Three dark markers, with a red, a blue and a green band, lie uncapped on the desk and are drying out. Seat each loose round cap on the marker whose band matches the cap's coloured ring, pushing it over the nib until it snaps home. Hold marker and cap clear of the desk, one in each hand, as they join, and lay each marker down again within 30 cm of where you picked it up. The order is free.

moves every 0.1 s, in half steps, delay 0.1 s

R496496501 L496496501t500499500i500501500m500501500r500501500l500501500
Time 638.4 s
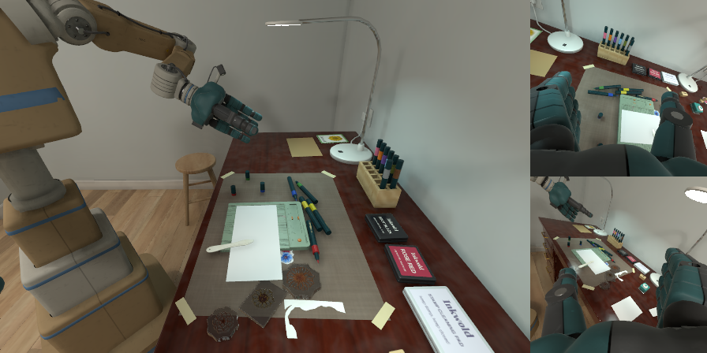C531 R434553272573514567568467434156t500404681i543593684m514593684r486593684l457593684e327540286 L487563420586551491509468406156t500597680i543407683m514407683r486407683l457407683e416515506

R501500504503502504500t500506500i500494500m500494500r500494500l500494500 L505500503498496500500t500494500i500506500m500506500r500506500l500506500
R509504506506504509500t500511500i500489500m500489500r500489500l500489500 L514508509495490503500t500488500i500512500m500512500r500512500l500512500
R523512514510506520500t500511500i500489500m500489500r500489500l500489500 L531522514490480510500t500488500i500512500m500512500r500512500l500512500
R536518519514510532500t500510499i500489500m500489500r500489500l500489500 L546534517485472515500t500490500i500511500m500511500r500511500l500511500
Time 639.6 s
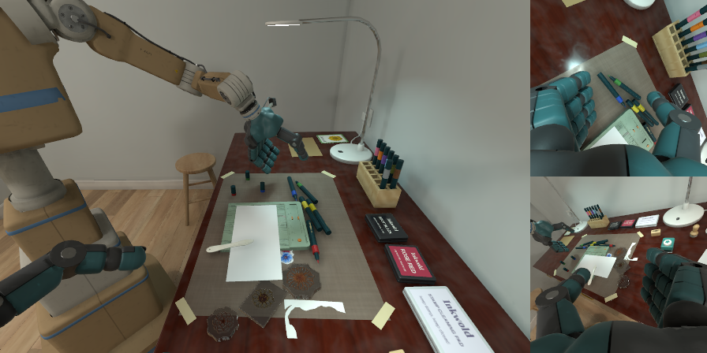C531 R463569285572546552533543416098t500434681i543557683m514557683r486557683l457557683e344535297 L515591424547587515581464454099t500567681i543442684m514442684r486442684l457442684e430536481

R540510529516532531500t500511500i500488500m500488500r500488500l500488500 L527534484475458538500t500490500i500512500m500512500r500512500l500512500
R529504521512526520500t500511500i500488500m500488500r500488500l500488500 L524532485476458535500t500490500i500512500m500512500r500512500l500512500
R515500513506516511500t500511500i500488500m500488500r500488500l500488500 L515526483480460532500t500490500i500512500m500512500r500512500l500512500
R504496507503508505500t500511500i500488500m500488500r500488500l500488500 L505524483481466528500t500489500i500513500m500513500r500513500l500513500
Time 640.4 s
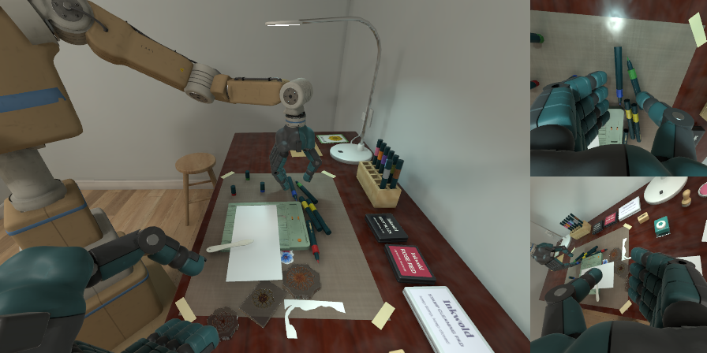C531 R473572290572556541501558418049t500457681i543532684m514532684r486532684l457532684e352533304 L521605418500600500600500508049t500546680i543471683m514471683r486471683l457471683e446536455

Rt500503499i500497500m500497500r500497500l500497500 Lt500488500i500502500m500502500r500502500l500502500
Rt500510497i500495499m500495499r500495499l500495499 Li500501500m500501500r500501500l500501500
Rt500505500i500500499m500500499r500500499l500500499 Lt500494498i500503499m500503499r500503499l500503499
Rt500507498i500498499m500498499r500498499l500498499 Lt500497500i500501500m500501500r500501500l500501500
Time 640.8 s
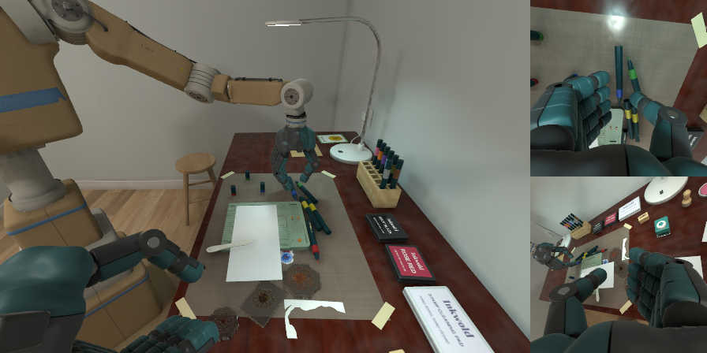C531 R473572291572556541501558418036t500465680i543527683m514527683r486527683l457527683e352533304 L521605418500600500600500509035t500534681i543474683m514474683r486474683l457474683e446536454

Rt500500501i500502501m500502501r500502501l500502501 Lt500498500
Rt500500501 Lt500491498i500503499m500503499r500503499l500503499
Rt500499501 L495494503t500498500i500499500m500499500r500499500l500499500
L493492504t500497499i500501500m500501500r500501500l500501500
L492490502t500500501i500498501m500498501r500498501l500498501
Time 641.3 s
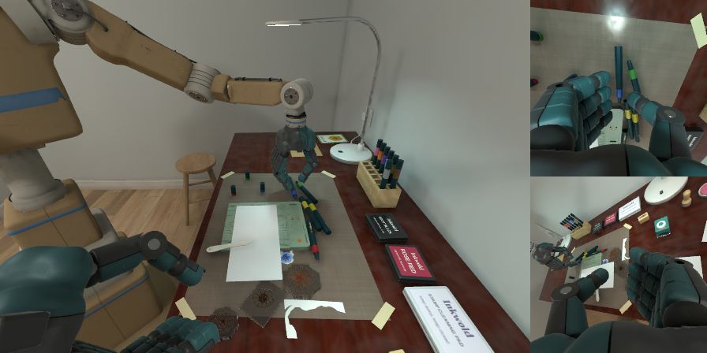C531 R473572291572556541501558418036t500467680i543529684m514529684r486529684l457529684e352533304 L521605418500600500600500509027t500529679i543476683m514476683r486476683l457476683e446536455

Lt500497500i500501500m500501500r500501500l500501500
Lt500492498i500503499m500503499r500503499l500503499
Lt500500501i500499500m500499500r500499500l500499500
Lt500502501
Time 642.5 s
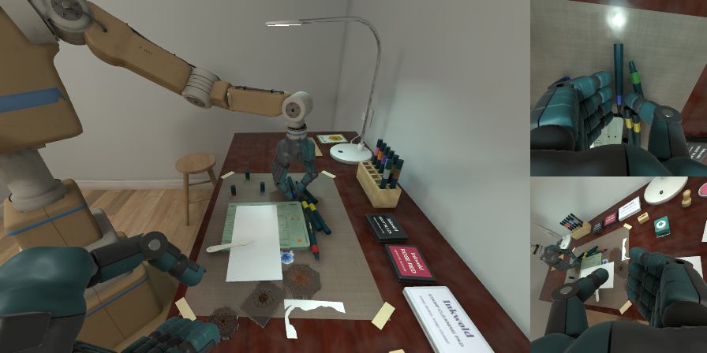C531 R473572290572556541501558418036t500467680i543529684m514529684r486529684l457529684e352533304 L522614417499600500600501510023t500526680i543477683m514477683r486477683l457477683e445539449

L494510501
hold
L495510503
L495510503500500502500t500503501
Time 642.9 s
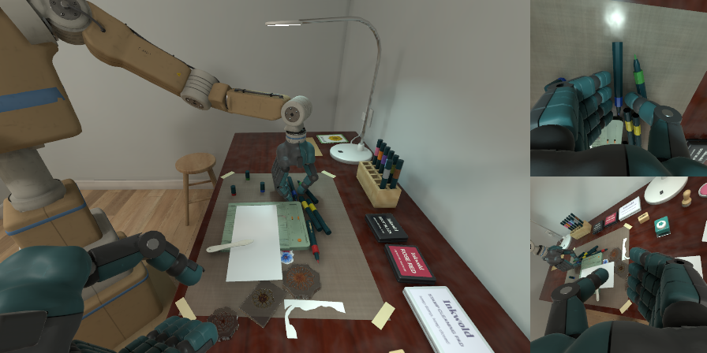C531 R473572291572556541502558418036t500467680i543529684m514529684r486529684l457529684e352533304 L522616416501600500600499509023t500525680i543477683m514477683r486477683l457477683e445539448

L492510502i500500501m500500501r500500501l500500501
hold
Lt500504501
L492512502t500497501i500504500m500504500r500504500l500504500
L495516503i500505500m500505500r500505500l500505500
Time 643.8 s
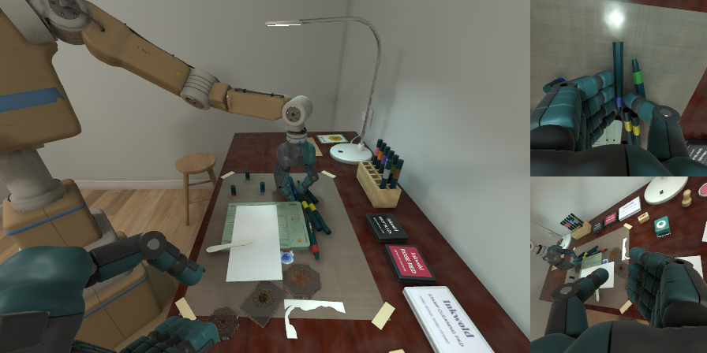C531 R473572291572556541502558418036t500467680i543529684m514529684r486529684l457529684e353532304 L523616416501600500600499509015t500523680i543482683m514482683r486482683l457482683e446539447

Lt500501500i500504500m500504500r500499500l500504500
Li500504500m500499500r500499500l500504500
Li500504500l500504500
Li500504500l500504500
Lt500501500
hold
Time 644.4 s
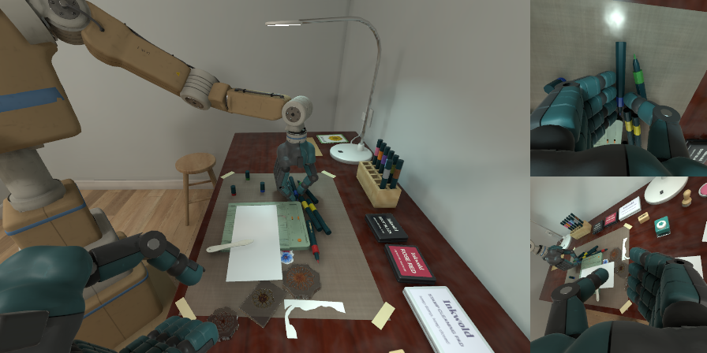C531 R473572291572556541502558418036t500467680i543529684m514529684r486529684l457529684e353532304 L522616416500600500600500509012t500523679i543486683m514486683r486486683l457486683e446539447

hold
Lt500502501
L493516504t500498500i500501500m500501500r500501500l500501500
L493512504t500490497i500504499m500504499r500504499l500504499
L493510504t500482493i500508497m500508497r500508497l500508497
L493506504t500480492i500508497m500508497r500508497l500508497
L493502504t500481492i500508497m500508497r500508497l500508497
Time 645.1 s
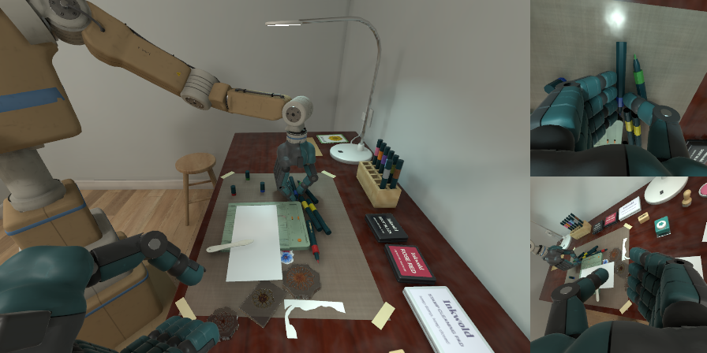C531 R473572291572556541501558418036t500467680i543529684m514529684r486529684l457529684e353532304 L522616416500600500600500509009t500521679i543487683m514487683r486487683l457487683e446539448

L493498504l500508497
Li500508497m500508497r500508497
L493496504
hold
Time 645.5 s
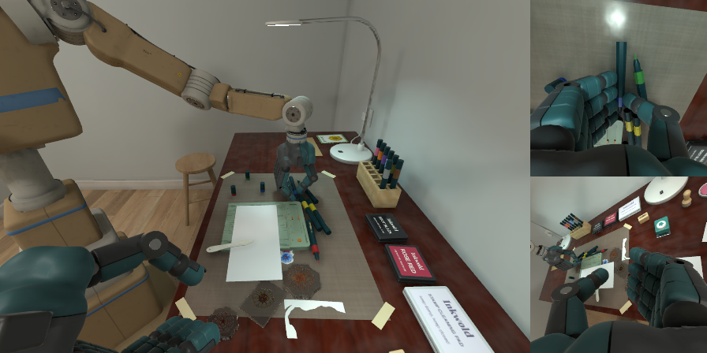C531 R473572291572556541501558418036t500467680i543529684m514529684r486529684l457529684e352533304 L522616416500600500600500509008t500521679i543487683m514487683r486487683l457487683e445539448

L494494501
L496490501
L496484501
L496474501
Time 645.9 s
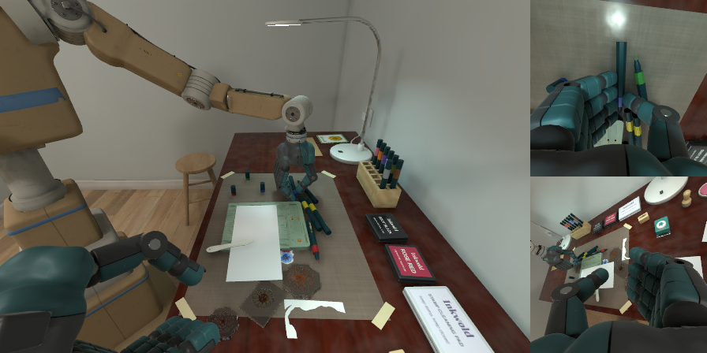C531 R473572291572556541501558418036t500467680i543529684m514529684r486529684l457529684e352533304 L522616416500600500600500509006t500519678i543488682m514488682r486488682l457488682e445539449

L496462501i500508497m500508497r500508497
L496458501
L496466501
L496478501
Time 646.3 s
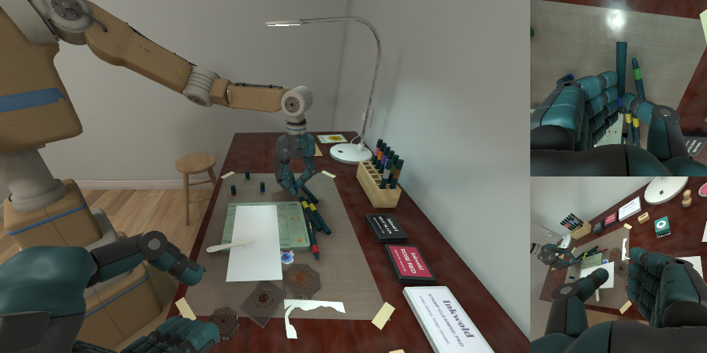C531 R473572291572556541502558418036t500467680i543529684m514529684r486529684l457529684e352533304 L522609416500600500600500509005t500519678i543488682m514488682r486488682l457488682e446537452

hold
hold
hold
L496488493498492500500
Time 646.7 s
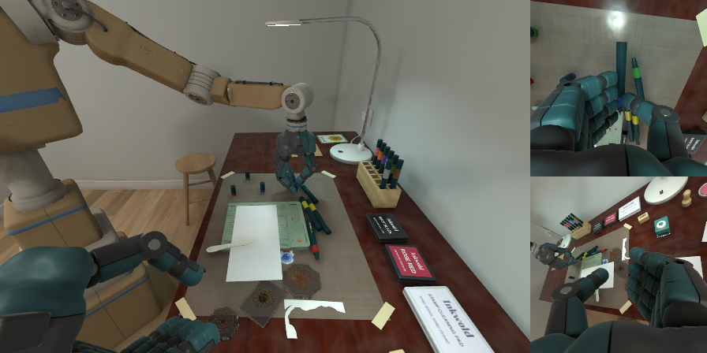C531 R473572291572556541501558418036t500467680i543529684m514529684r486529684l457529684e352533304 L522607416500600500600500509005t500519678i543488682m514488682r486488682l457488682e446537452

L497480484496484501500
L496470470494472499500
L495462456490458500500
L493456446486448503500
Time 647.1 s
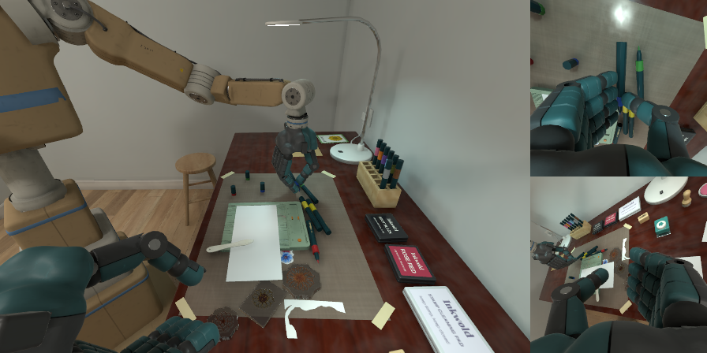C531 R473572291572556541501558418036t500467680i543529684m514529684r486529684l457529684e352533304 L522603411500600496597501526005t500519678i543488682m514488682r486488682l457488682e447536451

L490454441485442505500
L487458435485440507500
L487462433485440507500
L483468432484440509500
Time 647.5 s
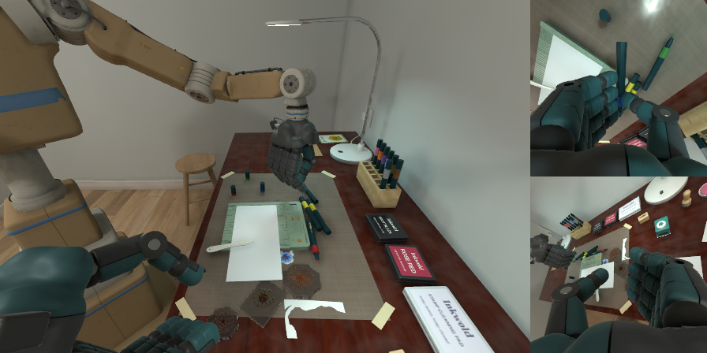C531 R473572291572556541501558418036t500467680i543529684m514529684r486529684l457529684e352533304 L520595397500599485576510564005t500519678i543488682m514488682r486488682l457488682e448534450

L479472435484440511500
L477476433484440511500
L475482434482440514500
L473486434481440516500
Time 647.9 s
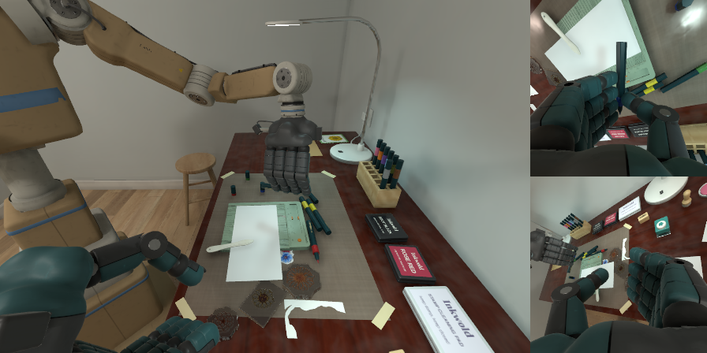C531 R473572291572556541501558418036t500467680i543529684m514529684r486529684l457529684e352533305 L516590380501596473533525591005t500519678i543488682m514488682r486488682l457488682e447537446

L471488434483442518500
L469492435483442518500
L466494433482442520500
L465496436480444522500
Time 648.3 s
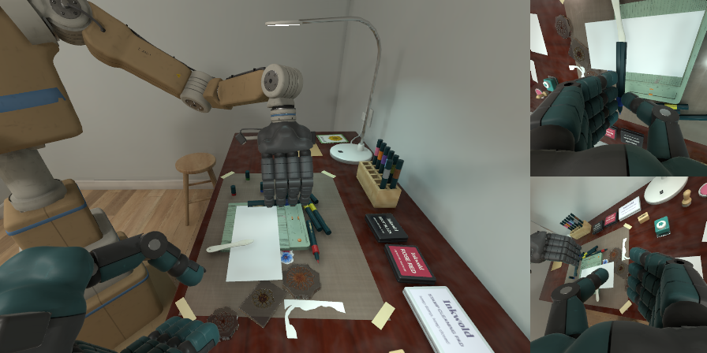C531 R473572291572556541501558418036t500467680i543529684m514529684r486529684l457529684e352533305 L511589367503593463492537593005t500519678i543488682m514488682r486488682l457488682e446540444

L465496436478446525500
L463496438479448527500
L463496438479448529500
L462498440481448530500
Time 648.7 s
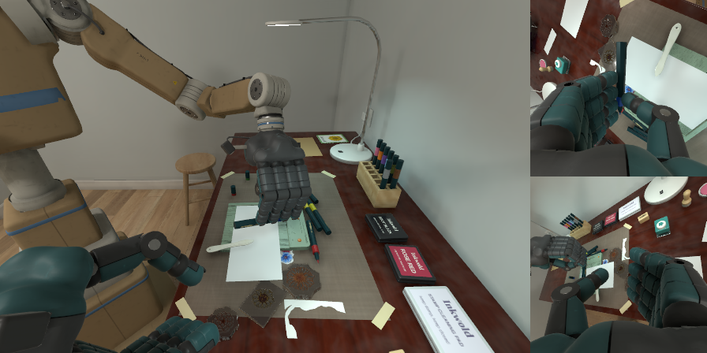C531 R473572291572556541501558418036t500467680i543529684m514529684r486529684l457529684e352533305 L503589350503586449443543570005t500519678i543488682m514488682r486488682l457488682e441547441

L462496442480450532500
L463496444480450534500
L463496446481452536500
L463496446481454536500
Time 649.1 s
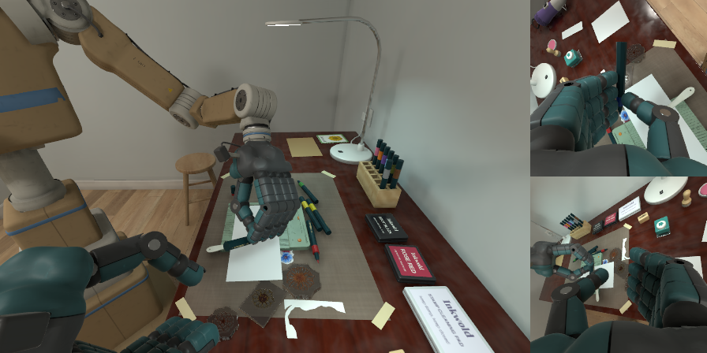C531 R473572291572556541501558418036t500467680i543529684m514529684r486529684l457529684e352533305 L496589339503580441415533541005t500519678i543488682m514488682r486488682l457488682e437551438

L463494446481454538500
L463494448481454540500t500485494
L464494450482456542500
L466494454482458542500
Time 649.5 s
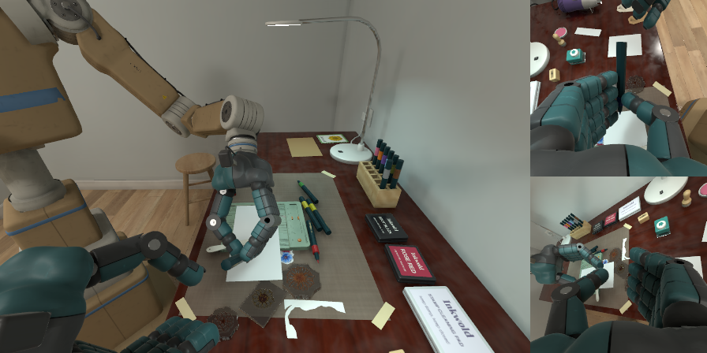C531 R473572291572556541501558418036t500467680i543529684m514529684r486529684l457529684e352533305 L488588327503572431400508504005t500519678i543488682m514488682r486488682l457488682e432556434

L469494455482458544500
L469496455483460546500
L466496454485462548500
L467494458487464545500
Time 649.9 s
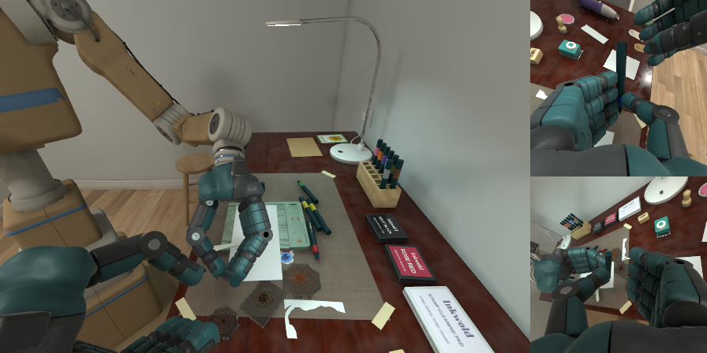C531 R473572291572556541501558418036t500467680i543529684m514529684r486529684l457529684e352533305 L482588317502564423407472474005t500519678i543488682m514488682r486488682l457488682e427561429

L468490460488468541500
L469488467490476534500
L470486473492484524500
L476484482496490513500
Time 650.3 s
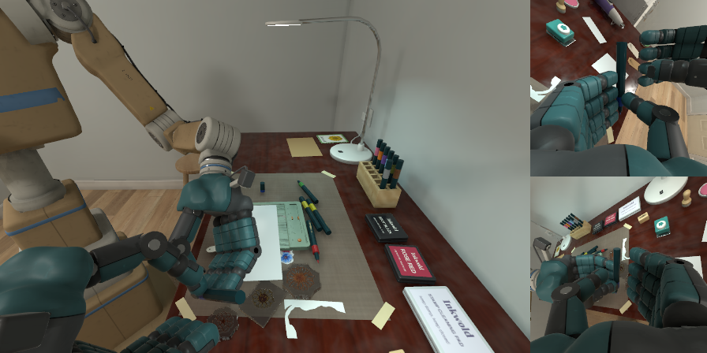C531 R473572291572556541501558418036t500467680i543529684m514529684r486529684l457529684e352533305 L475587308501558419429443459005t500519678i543488682m514488682r486488682l457488682e421564424

L482486489
hold
L493494497500500500500
hold
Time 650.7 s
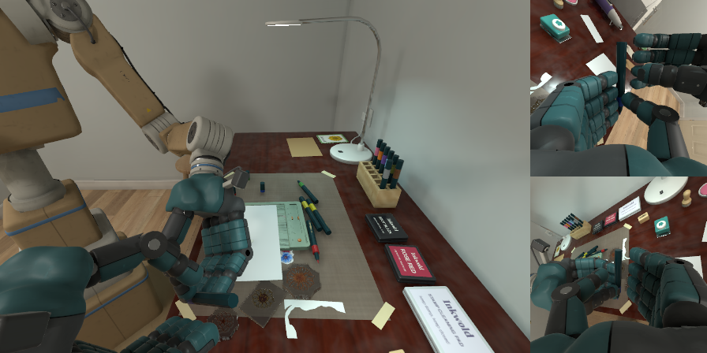C531 R473572291572556541501558418036t500467680i543529684m514529684r486529684l457529684e352533305 L473585306502558418431442457005t500519678i543488682m514488682r486488682l457488682e420565422

hold
R493494504
hold
hold
L494492499
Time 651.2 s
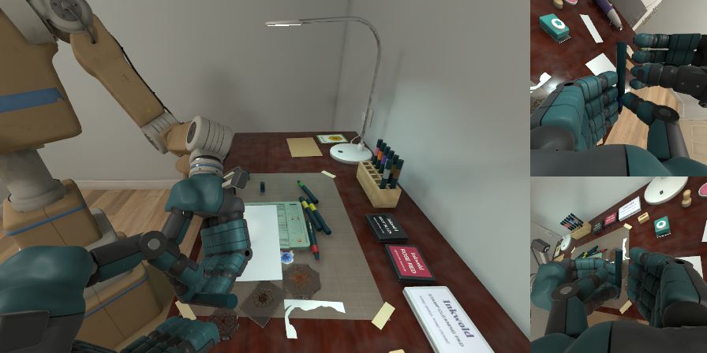C531 R473572291572556541501558418036t500467680i543529684m514529684r486529684l457529684e352533305 L473585306502558418431441457005t500519678i543488682m514488682r486488682l457488682e420565422

L489486496
L482480489
L477476486
L477478488
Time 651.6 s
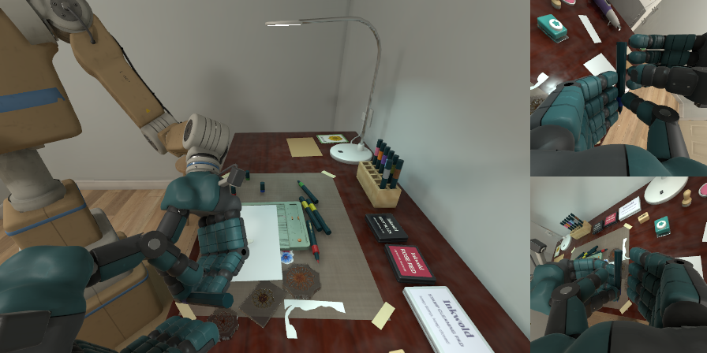C531 R473572291572556541501558418036t500467680i543529684m514529684r486529684l457529684e352533305 L471583305501558418431441457005t500519678i543488682m514488682r486488682l457488682e419565421

L480482492
L487488496
L491492498
hold
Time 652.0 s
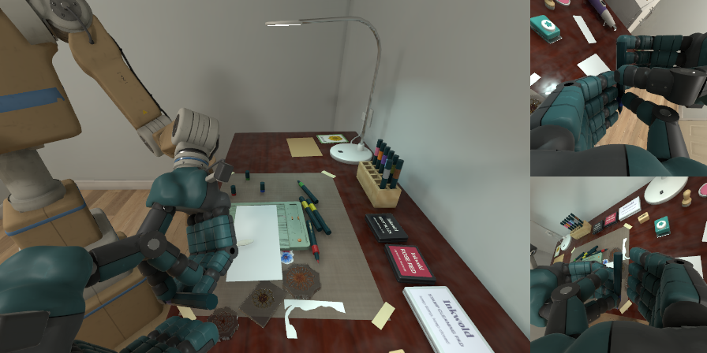C531 R473572291572556541501558418036t500467680i543529684m514529684r486529684l457529684e352533305 L467580303502558418431442457005t500519678i543488682m514488682r486488682l457488682e417566419

L496496501
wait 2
Rt500505500i500494500m500494500r500494500l500494500
Lt500485495i500509497m500509497r500509497
Rt500505500i500494500m500494500r500494500l500494500
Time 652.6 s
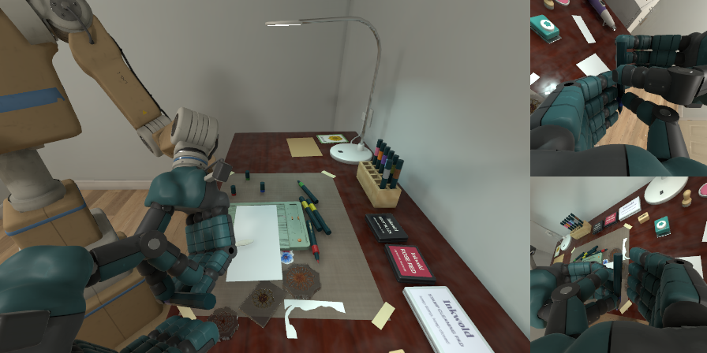C531 R473572291572556541501558418034t500468680i543528684m514528684r486528684l457528684e352533305 L467580303501558418431441457005t500519678i543488682m514488682r486488682l457488682e417566419

Rt500505500i500494500m500494500r500494500l500494500
Rt500505500i500494500m500494500r500494500l500494500
Rt500505500i500494499m500494499r500494499l500494499 Lt500484494r500509496l500508497
Rt500505500i500494499m500494499r500494499l500494499
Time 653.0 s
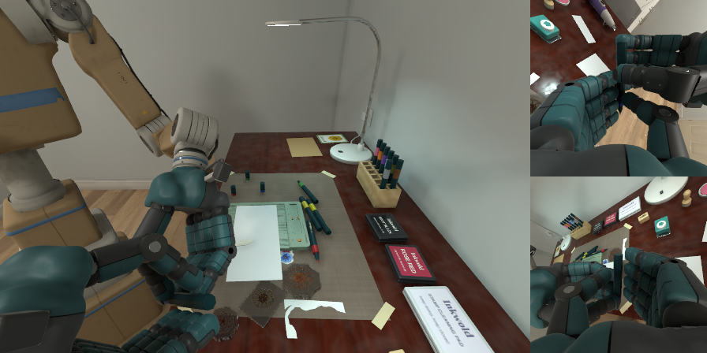C531 R473572291572556541501558418021t500474680i543520684m514520684r486520684l457520684e352533305 L467580303501558418431441457005t500519679i543489683m514489683r486489683l457489683e417566419

Rt500505500i500494500m500494500r500494500l500494500
Rt500505500l500499500
Rt500504498i500499499m500499499r500499499l500499499
Rt500512495i500496498m500496498r500496498l500496498
Rt500520491i500492496m500492496r500492496l500492496
